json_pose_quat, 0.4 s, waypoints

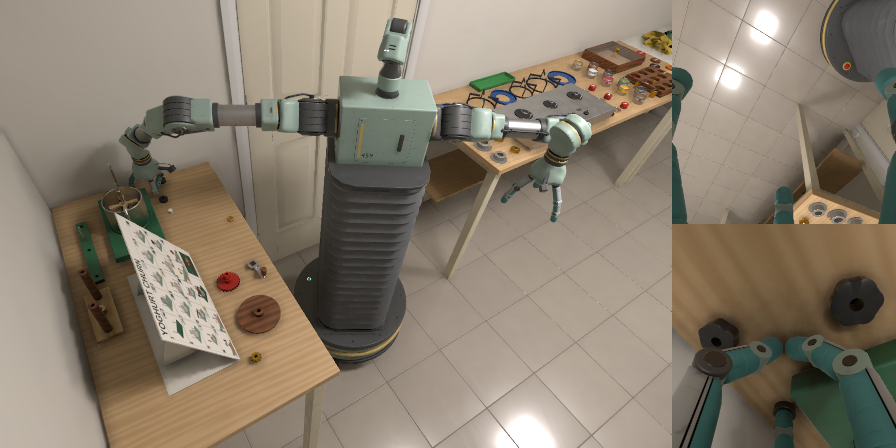R -37 -781 17, -13 -1 -99, 84 -53 -10, 51, tips 0 -10 147, 9 5 147, -70 40 147. L 241 440 286, 1 0 -100, 0 -100 0, 142, tips 0 82 147, 71 -41 147, -71 -41 147. Base. Camera 1122 -224 1113, -68 7 -73, 3 100 7
{"right": {"position": [-0.037, -0.781, 0.017], "rotation": [0.025, -0.874, -0.482, 0.059], "gripper": 0.051, "thumb": [0.000, -0.010, 0.147], "index": [0.009, 0.005, 0.147], "middle": [-0.070, 0.040, 0.147]}, "left": {"position": [0.241, 0.440, 0.286], "rotation": [0.001, 1.000, 0.001, 0.003], "gripper": 0.142, "thumb": [0.000, 0.082, 0.147], "index": [0.071, -0.041, 0.147], "middle": [-0.071, -0.041, 0.147]}, "base": [0.000, 0.000, 0.000]}

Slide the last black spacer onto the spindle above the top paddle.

{"right": {"position": [-0.047, -0.744, 0.016], "rotation": [0.028, -0.889, -0.454, 0.061], "gripper": 0.052, "middle": [-0.071, 0.041, 0.147]}, "left": {"position": [0.241, 0.440, 0.287]}}
